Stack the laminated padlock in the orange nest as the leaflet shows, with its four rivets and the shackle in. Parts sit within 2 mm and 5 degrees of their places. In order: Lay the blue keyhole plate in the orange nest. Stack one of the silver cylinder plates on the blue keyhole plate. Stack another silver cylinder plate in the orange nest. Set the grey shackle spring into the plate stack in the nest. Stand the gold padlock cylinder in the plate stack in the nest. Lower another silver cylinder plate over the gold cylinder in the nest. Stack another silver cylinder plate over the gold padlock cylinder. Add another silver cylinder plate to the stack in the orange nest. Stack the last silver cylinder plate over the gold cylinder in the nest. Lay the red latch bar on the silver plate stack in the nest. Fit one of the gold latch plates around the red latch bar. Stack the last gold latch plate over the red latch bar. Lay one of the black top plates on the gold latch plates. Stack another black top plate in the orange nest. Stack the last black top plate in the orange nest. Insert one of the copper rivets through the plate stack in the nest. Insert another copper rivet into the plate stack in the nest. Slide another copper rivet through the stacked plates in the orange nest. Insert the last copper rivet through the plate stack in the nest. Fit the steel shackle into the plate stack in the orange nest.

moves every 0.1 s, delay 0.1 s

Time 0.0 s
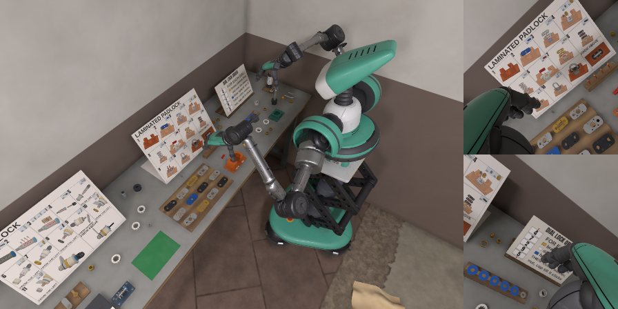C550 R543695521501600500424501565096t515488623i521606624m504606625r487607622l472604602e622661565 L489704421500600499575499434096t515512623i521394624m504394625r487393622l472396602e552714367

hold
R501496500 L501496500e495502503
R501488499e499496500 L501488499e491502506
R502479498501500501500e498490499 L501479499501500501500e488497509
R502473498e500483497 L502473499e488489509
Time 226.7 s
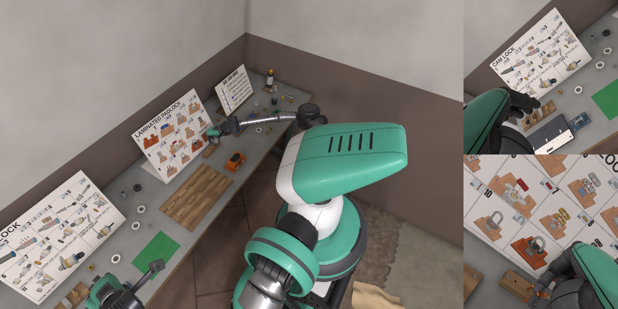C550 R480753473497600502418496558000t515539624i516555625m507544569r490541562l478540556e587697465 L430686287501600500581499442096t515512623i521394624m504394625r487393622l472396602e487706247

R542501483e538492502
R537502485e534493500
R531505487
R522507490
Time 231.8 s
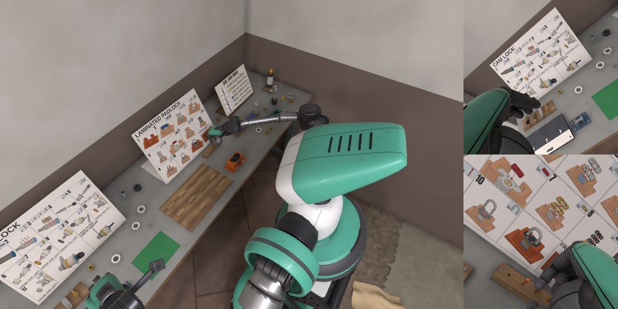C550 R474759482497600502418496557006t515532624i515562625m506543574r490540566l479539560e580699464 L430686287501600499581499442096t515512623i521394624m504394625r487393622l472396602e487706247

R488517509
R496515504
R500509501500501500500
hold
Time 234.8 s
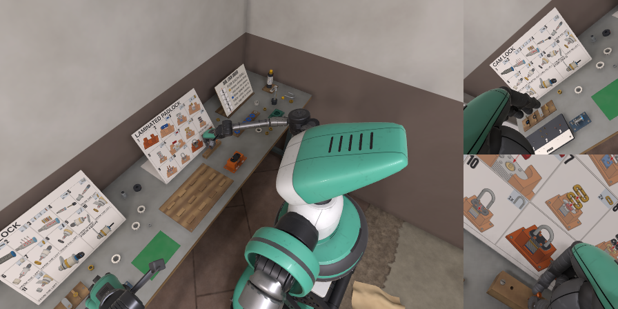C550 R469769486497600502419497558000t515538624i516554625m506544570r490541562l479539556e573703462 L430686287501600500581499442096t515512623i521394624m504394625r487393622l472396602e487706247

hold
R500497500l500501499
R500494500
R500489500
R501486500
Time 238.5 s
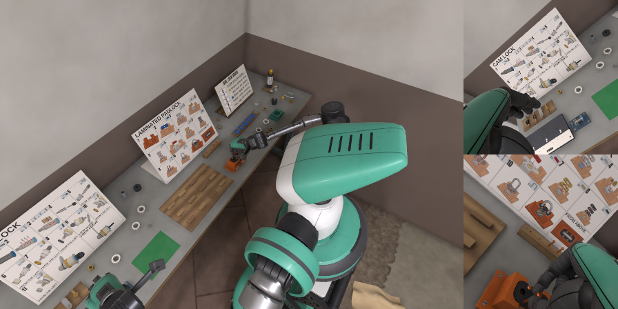C550 R504760462494600508419491558000t515538624i516554625m506544569r490541562l479540555e608695464 L430686287501600500581499442096t515512623i521394624m504394625r487393622l472396602e487706247

R500502500t500506498i501495498
R500505500t501510497i502490497m500500498r500501498l500500499
R500507500t501512496i502489496m500500497r500500497l500500498
R500508500r500500497
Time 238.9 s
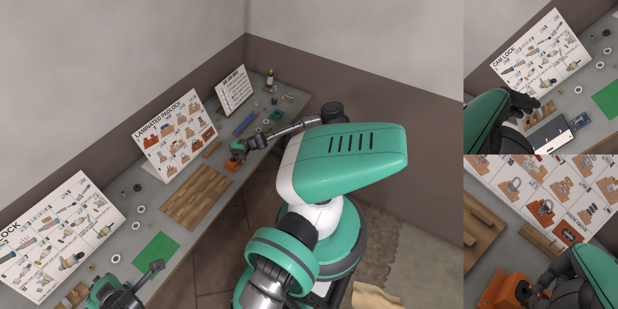C550 R504762462495600508419491558000t515539623i517553625m506544568r490541560l478540555e608696464 L430686287501600500581499442096t515512623i521394624m504394625r487393622l472396602e487706247

R501508500m500500497r500501497l500501498
R501507500t501505498i501495498r500500498
Rt501502499i500498499m500500501r500500501l501500500
R500501500t501496501i499505501m500501504r500498503l501498503
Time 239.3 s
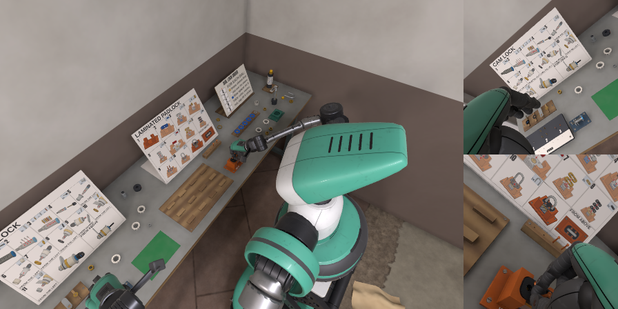C550 R504765462494600508419491558000t515542622i517550624m506544565r490541558l478541553e607697464 L430686287501600500581499442096t515512623i521394624m504394625r487393622l472396602e487706247

Rt500492502i498510502m500500504r500499507l501497504
Rt500492502m500498505l500499506
Ri499506501m500498505l500500504
Rr500500502
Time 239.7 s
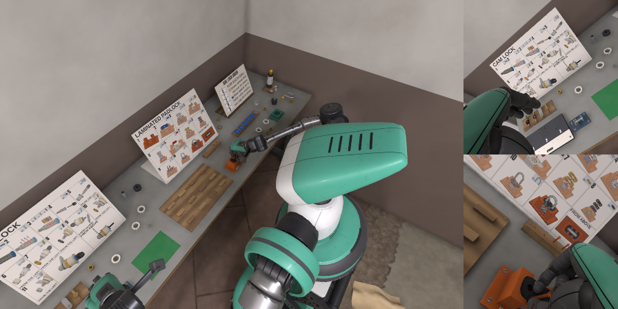C550 R504765462494600508419491558003t515534624i516559626m506542572r490540565l479539559e607697464 L430686287501600500581499442096t515512623i521394624m504394625r487393622l472396602e487706247

Rm500501502l500500501
R500499500t500499500i500502500m500501501
R498493501t500499500
R496487504
R490486511
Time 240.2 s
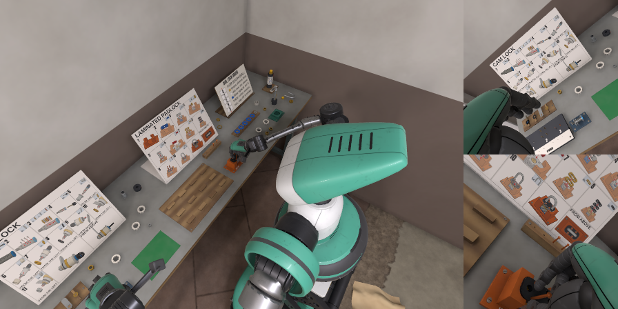C550 R503763462494600508419491558005t515532625i516562626m506543574r490540566l479539560e607696464 L430686287501600500581499442096t515512623i521394624m504394625r487393622l472396602e487706247

R482488518499500500500
R474491525498500499500
R469495531498500499500
R466497533498500499500e470500503
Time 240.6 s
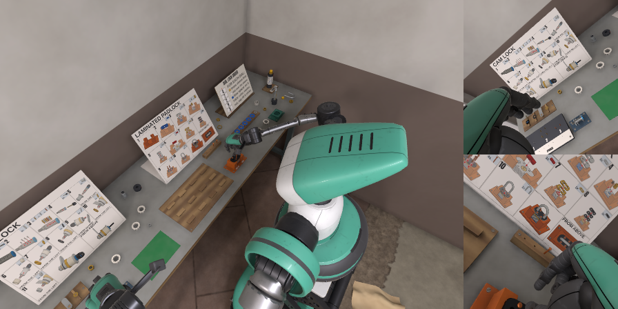C550 R495759471495600506419493558007t515531625i516562626m506543574r490540566l479539560e599697465 L430686287501600500581499442096t515512623i521394624m504394625r487393622l472396602e487706247

R466498533
R467498532499500500500
R470500529498499499500
R477507524
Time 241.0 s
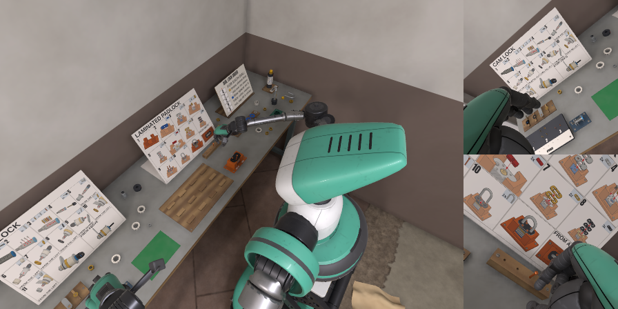C550 R481758484497600503419495558006t515532625i516562626m506543574r490540566l479539560e586697465 L430686287501600499581499442096t515512623i521394624m504394625r487393622l472396602e487706247

R484514517
R492517509
R497514503
R500508500500500500500
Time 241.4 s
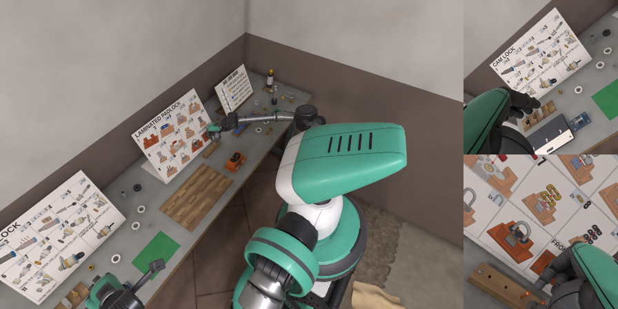C550 R475763491497600502418496558006t515532625i516562626m506543574r490540566l479539560e580700464 L430686288501600499581499442096t515512623i521394624m504394625r487393622l472396602e487706247

R501503500
hold
hold
R498502501
R496504503
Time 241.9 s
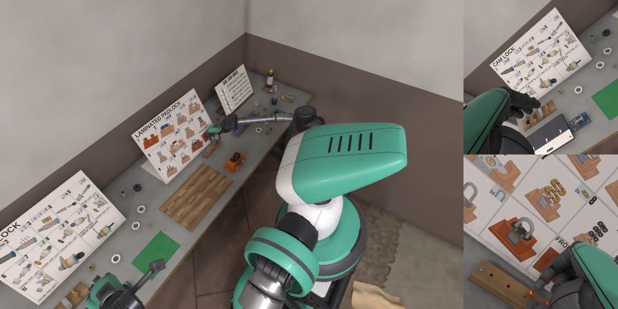C550 R475765491497600502418497558006t515532625i516562626m506543574r490540566l479539560e579701464 L430686287501600500581499442096t515512623i521394624m504394625r487393622l472396602e487706247

R496508503
R497510502
R498509501
R499506501
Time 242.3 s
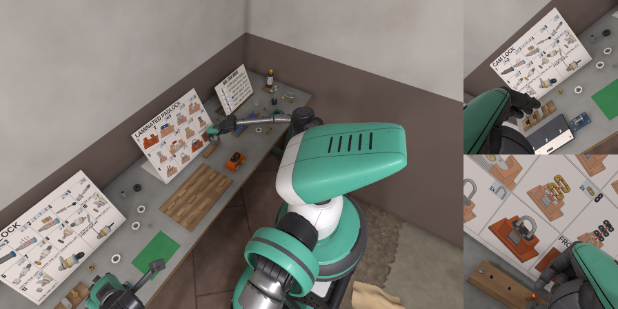C550 R473768492497600502418497558006t515532625i516562626m506543574r490540566l479539560e577702463 L430686287501600500581499442096t515512623i521394624m504394625r487393622l472396602e487706247

R500503500
hold
hold
Rt500504500i500496500
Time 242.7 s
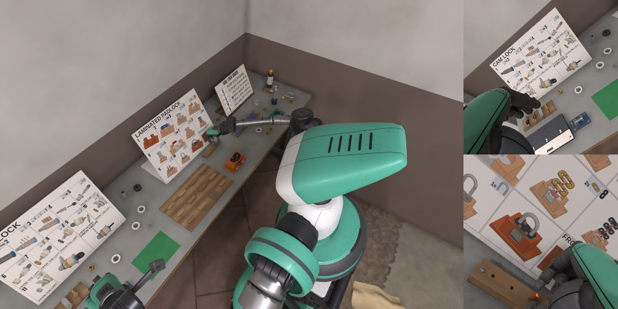C550 R473769492497600502418497558006t515532625i516562626m506543574r490540566l479539560e577703463 L430686287501600500581499442096t515512623i521394624m504394625r487393622l472396602e487706247

Rt500506500i500494500
Rt500502500i500497500
Rt501505499i501495499m500500499r500501499l500500499
Rt500502500i500498500m499500500r500500501l501500500
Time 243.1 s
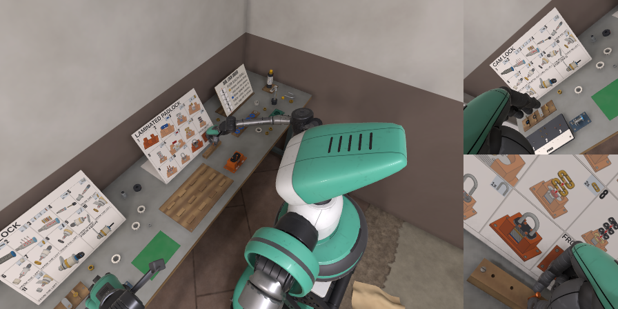C550 R473769492497600502418497558000t515536624i516557626m506543574r490540565l479539559e577703463 L430686287501600500581499442096t515512623i521394624m504394625r487393622l472396602e487706247

Rt500504499i501495499m500500499r499500500l500500499
Rm500500498r500500498l500501498
Rt500503499m500500497
hold
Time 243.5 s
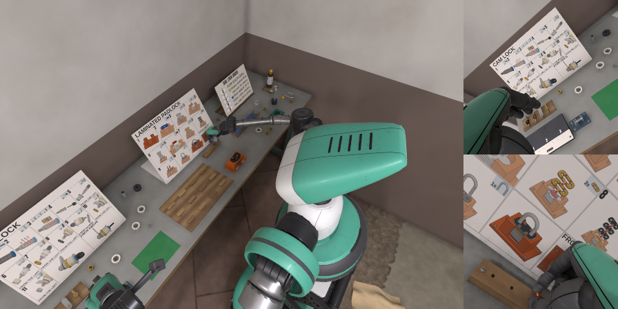C550 R473769492497600502418497558000t515538624i517554625m506543572r490540564l478540558e577703463 L430686287501600500581499442096t515512623i521394624m504394625r487393622l472396602e487706247

Rt500502500i500498500
R500496500
R500492500
R500487500t500501499i500499499m500500501e502492502
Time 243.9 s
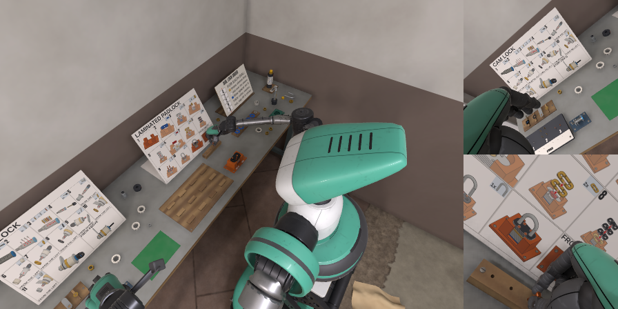C550 R473768492497600502418496558000t515538625i516555626m506543571r491540563l478540557e577702463 L430686287501600500581499442096t515512623i521394624m504394625r487393622l472396602e487706247

R500484500
R500482500r500500501l501499501
R501482500
R504479498t501503499i501497499
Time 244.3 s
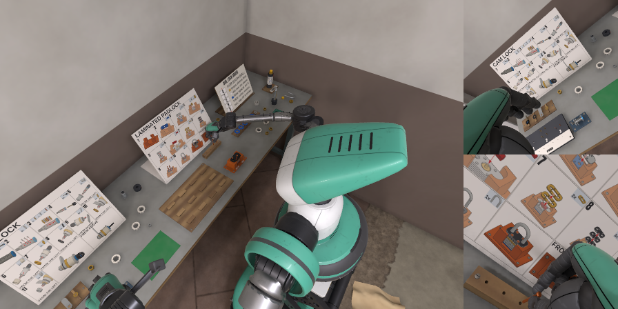C550 R473761492497600502418497558000t515538624i516555625m506543572r491540564l479539558e578699464 L430686287501600500581499442096t515512623i521394624m504394625r487393622l472396602e487706247

R509478493t501504499m500500499r499500499l500500499
R519483486i500497499r499501498
R528489479m500500498l500501498
R534495474
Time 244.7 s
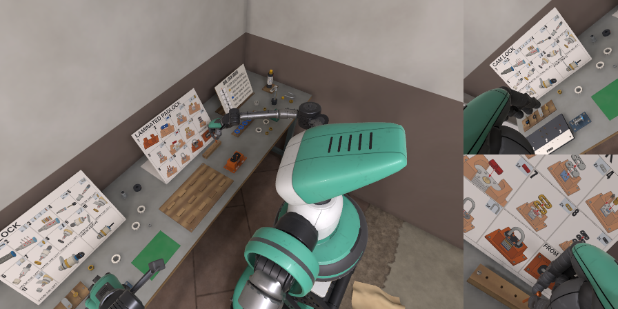C550 R480754486497600503418496558000t515538624i516554625m506544571r490541563l479539557e587696466 L430686287501600500581499442096t515512623i521394624m504394625r487393622l472396602e487706247

R537499472r500500499e537492502
R536501473
R534501474
R530503478499500500500
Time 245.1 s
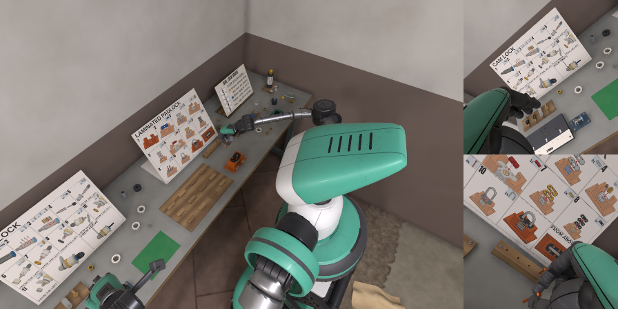C550 R495754475497600503418496558000t515538624i516554625m506544570r490541562l479540556e602694466 L430686287501600500581499442096t515512623i521394624m504394625r487393622l472396602e487706247

R524505482
R515508488
R508510494
R503507498
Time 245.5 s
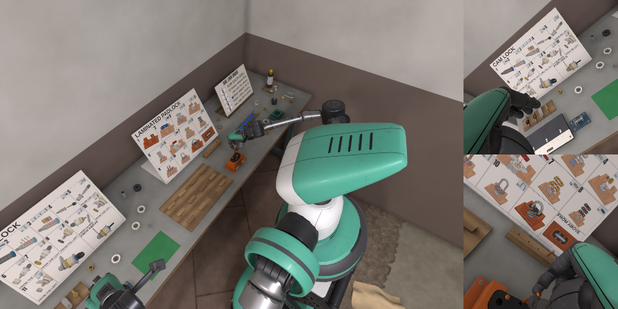C550 R502756469497600502418496558000t515538624i516554625m506544570r490541562l479540556e608693465 L430686287501600500581499442096t515512623i521394624m504394625r487393622l472396602e487706247

R501503499
hold
hold
R500500500501500501500
R500501501502500502500
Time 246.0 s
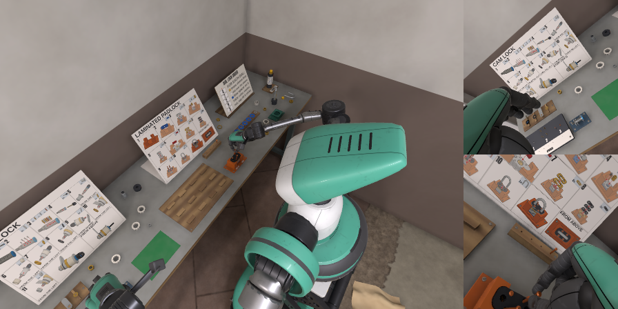C550 R503757469497600502418496558000t515538624i516554625m506544570r490541562l479540556e608693464 L430686287501600500581499442096t515512623i521394624m504394625r487393622l472396602e487706247

R501502501502500502500
R501502501502500502500
R500502501
R500502501
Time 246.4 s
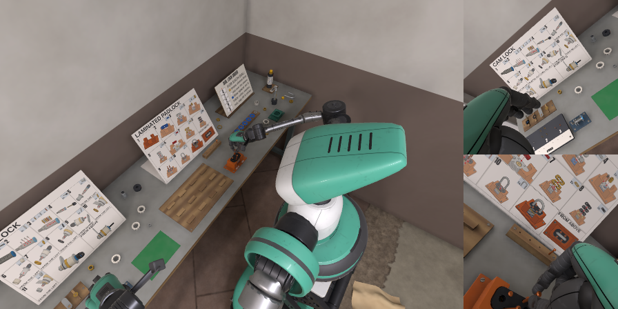C550 R503758470494600505419492557000t515538624i516554625m506544570r490541562l479540556e609694464 L430686287501600500581499442096t515512623i521394624m504394625r487393622l472396602e487706247

R500502501
R500502501
R500503500
R500503500
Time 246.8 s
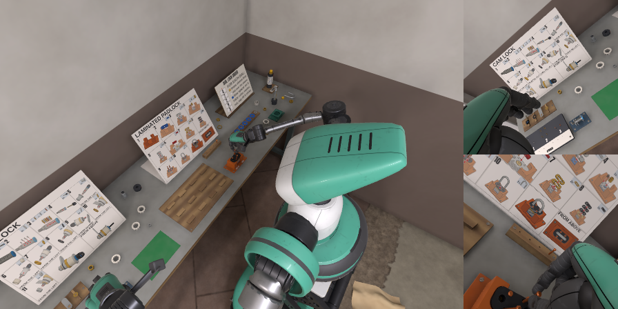C550 R503759470494600505419492557000t515538624i516554625m506544570r490541562l479540556e609694464 L430686287501600500581499442096t515512623i521394624m504394625r487393622l472396602e487706247

hold
hold
hold
hold
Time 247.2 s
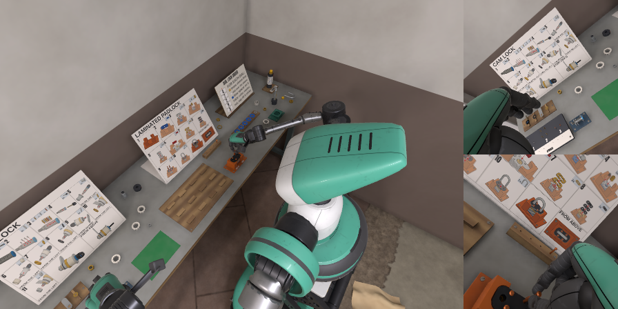C550 R503760470494600505419492557000t515538624i516554625m506544570r490541562l479540556e609694464 L430686287501600500581499442096t515512623i521394624m504394625r487393622l472396602e487706247

R501502500t501504499i501495499m500500499
R501505500t500507498i501492498m500500497r500501498l500500498
R500508500r500500497
R500508500t500506499i501494498m501500497l500501498
